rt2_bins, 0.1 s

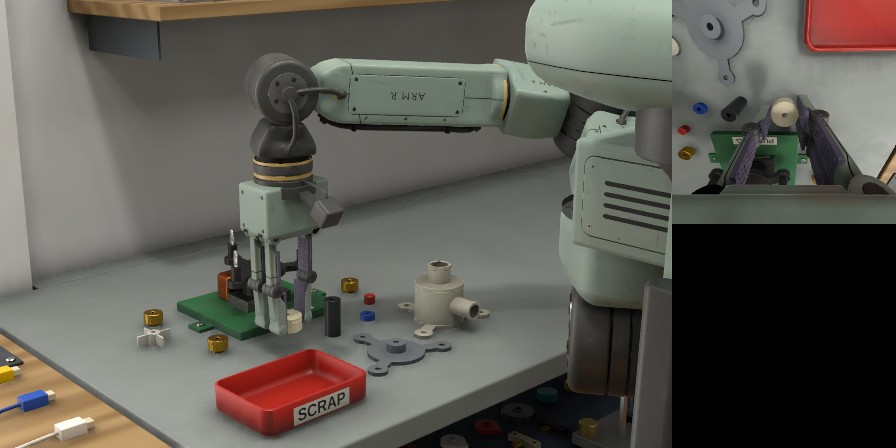R 634 50 47, 0 0 -100, 0 100 0, 31. Camera -213 703 444, 73 -63 -27, -65 -76 -1

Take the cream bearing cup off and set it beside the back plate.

0 128 128 124 128 128 128 205
